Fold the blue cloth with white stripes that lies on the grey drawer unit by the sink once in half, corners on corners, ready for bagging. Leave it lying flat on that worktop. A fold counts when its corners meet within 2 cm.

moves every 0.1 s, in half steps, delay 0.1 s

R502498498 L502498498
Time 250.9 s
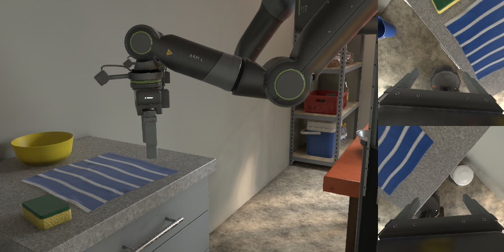C513 R472555545500600500482500598110e538526563 L477555433500600500482500598110e548520432

R503500494500502500500 L500502500502504502500
R501504488498506500495 L496506504504508504495
R502508478496510498500 L490512505505512506500
R500510472496514496491 L481516508509518509491
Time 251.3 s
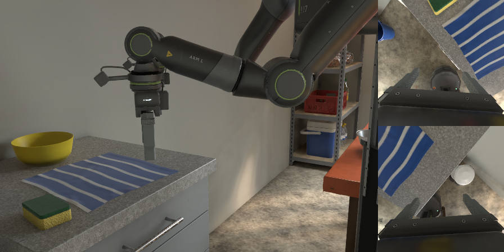C513 R472556542501600498486502599105e538526561 L475556434497600502488498599110e548520432

R499514466494516496500 L477518510511522511500
R502518458495520494495 L473520512511524513486
R502520454495522494500 L471524516513526517500
R502520450493522493494 L471522516514526519494
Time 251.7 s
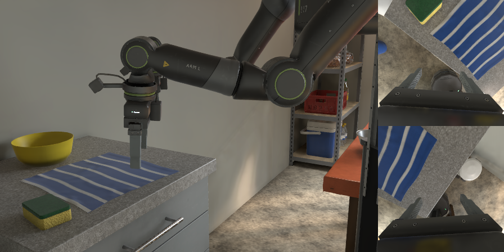C513 R471561534505600494501506600096e537527555 L468561437489599512507488599096e547520430

R504520448493522491500 L473522514512526519500
R507520446495524492493 L471520516512526521493
R507520444495524492500 L469520515512524521500
R507520442495524490492 L469518513512522523492
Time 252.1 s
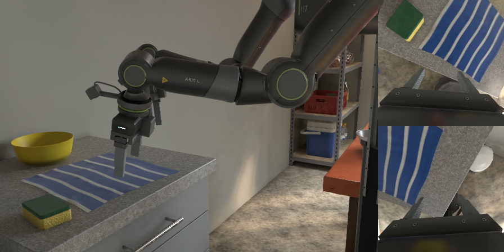C513 R472566522511599488520510597083e536527547 L461567441478594525529482594083e547520427

R509520439495524488500 L469518509512520525500
R511520437497524488490 L469518507510518527490
R516520433497526488500 L467516505510516529500
R518520429497526488485 L466516501507514531485
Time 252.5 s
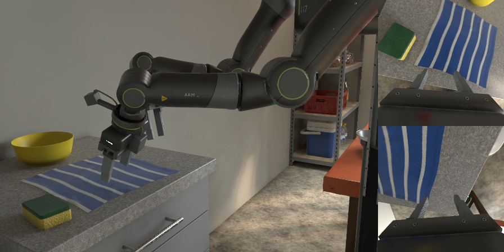C513 R474571508517597482539510591065e535526538 L453571443464586537546482587065e547520425

R522522426497526486500 L464516493505512533500
R525524422499526484483 L465516485503508532483
R524524426501524484500 L470518479499504530500
R524520436501522486496 L476518478498500526496
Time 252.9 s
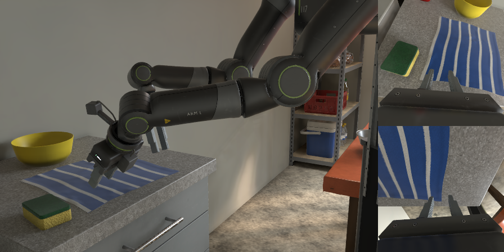C513 R479576491525594478557504582034e535525527 L445576440448575541555492583034e546519422

R522518452501516490500 L484516481496498520500
R517516469499510494500 L493514485497498512500
R511512485 L499510492497498506500
R504504496500502500500
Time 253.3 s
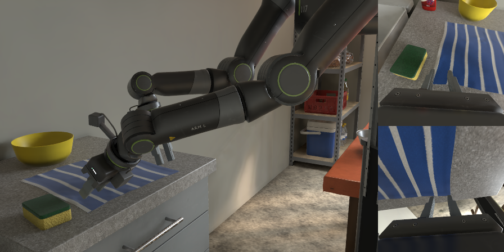C513 R482580483528593476565500576032e535524523 L442580436440570539554500584032e545518420

hold
hold
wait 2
R504498502
L508494503
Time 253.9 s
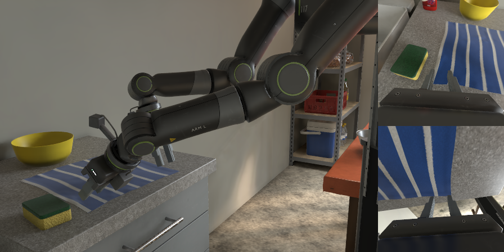C513 R482580483528593476565500576032e535524523 L442580436440570539554500584032e545518420

R506496503 L510494503
hold
hold
hold
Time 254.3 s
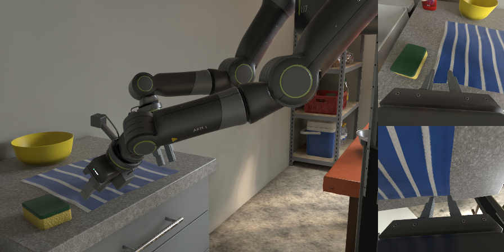C513 R482580483528593476565500576032e536524523 L443579436440570539554500584032e546519420

R504506496 L504504500
R511516491 L504512500
R513518491 L504516500
R509518493 L504516500500502500500
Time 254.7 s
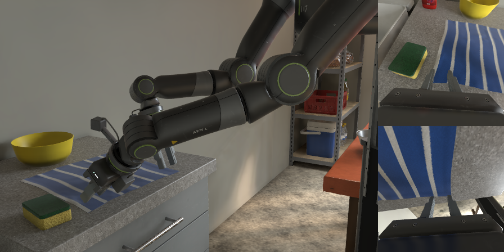C513 R484583481528593476565500576032e537524522 L442582436440570539554500584032e545517420

R504514496 L504512500
R504510498 L504508500
R504506500 L506506501
R504504502 L508502501
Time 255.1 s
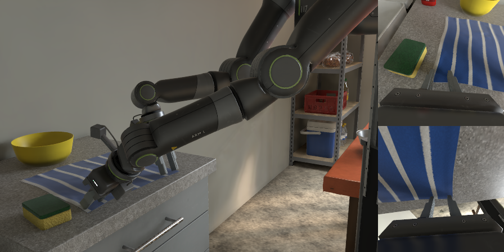C513 R484586481528593476565500576032e536524521 L442585436440569539555500584032e541514420

R502504502
hold
hold
R500504500500500500490 L510502505500500500490
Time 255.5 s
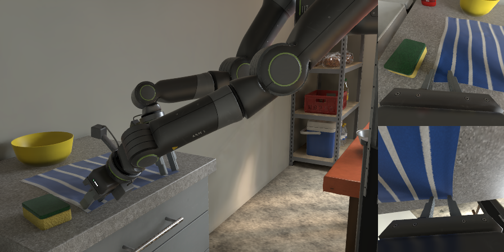C513 R484586481528593476565500576032e536524521 L442585436439569539555500584032e541514420

R496504496500500500490 L511502509500500500490
R496504496500500500490 L513502511500500498490
R496504496 L513502511
R497504494 L511502509500500498490
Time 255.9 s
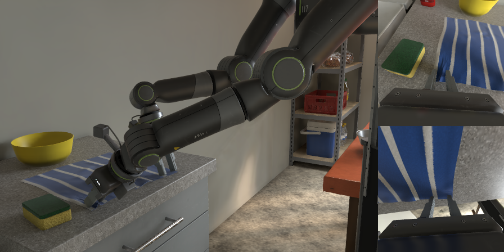C513 R483586479529593476565500576022e534522521 L443585438439569539554500584022e543516421

R499504494500502500490 L511502509500500498490
R498504496500502500490 L511502509500500500494
R500504498500500500494 L511502509500500500494
R500504500500500500494 L508502505498500498495
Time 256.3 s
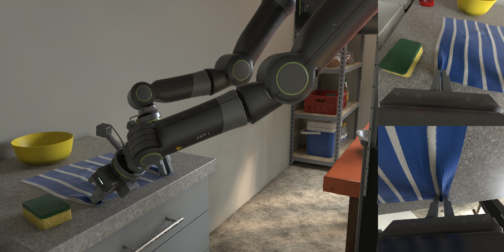C513 R482586478529593476565500576007e533521520 L444585439439569539554500584003e545518422

hold
hold
R504494502496500502500 L506492503
R504480502492500503500 L506480503498500496500
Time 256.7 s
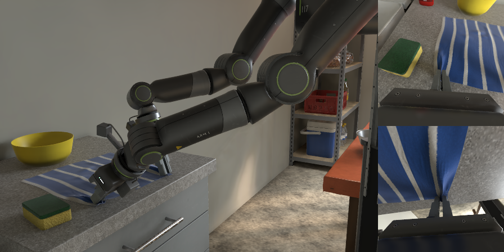C513 R482586478528592475565501576007e533521520 L444585439440570539554500584002e546518422

R504462502484500503500 L506460503498500496500
R506446503478498502500 L508444503496500496500
R508432503474498504500 L510432501495500494500
R508422503471498506500 L510424501493498493500
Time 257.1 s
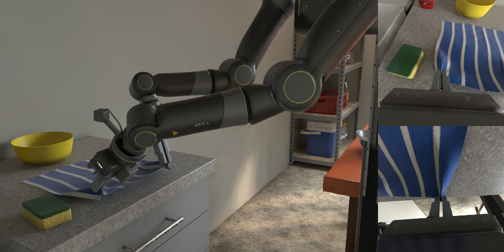C513 R482574478526588461564514575007e537526525 L445574439443573537554500584002e550522423

R508418505469496505500 L512422499491496493500
R508416505467494505500 L512420499489494493500
R510414505467496507500 L514416499487492493500
R512412505469496507500 L516414497485490493500
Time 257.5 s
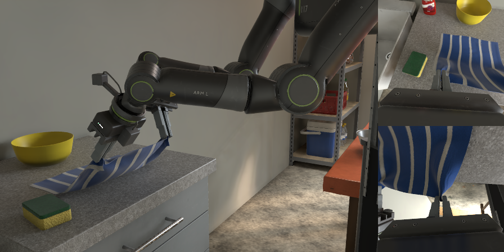C513 R484556479523578442561535571007e540529533 L448556439445579527550505586002e551523425

R511408507469494509500 L520412498484490495500
R511406507471494510500 L522410498486490497500
R513406507475494510500 L522408496488490497500
R513406507479496510500 L524410496492494497500
